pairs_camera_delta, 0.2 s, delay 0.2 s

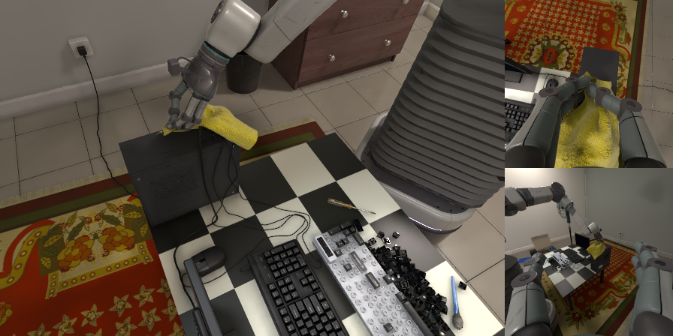R 194 -839 887, -28 80 -53, -96 -27 11, 126, tips 0 -75 146, 12 74 147, -12 74 147. L -166 -100 693, -56 73 40, -54 -69 48, 0, tips 0 5 143, 12 -5 146, -12 -6 145. Camera 839, 5 -60 -80

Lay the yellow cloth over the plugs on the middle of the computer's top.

R: position x=+0 y=+0 z=+0 | L: position x=-34 y=+36 z=+24 rotation rx=+0.0 ry=-0.1 rz=+0.1 thumb thumb_x=+0 thumb_y=-21 thumb_z=-12 index index_x=+0 index_y=+20 index_z=-11 middle middle_x=+0 middle_y=+18 middle_z=-9
